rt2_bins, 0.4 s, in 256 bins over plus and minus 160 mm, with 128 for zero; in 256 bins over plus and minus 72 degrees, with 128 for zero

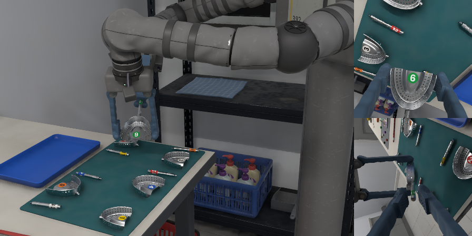R 584 -59 970, 43 75 -50, -9 -52 -85, 17. L 639 37 927, -11 -20 -97, 87 -50 0, 73. Camera 958 945 1323, -40 -84 -36, -90 44 -3

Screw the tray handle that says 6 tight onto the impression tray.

0 128 128 128 130 133 125 255 128 128 128 128 128 128 124
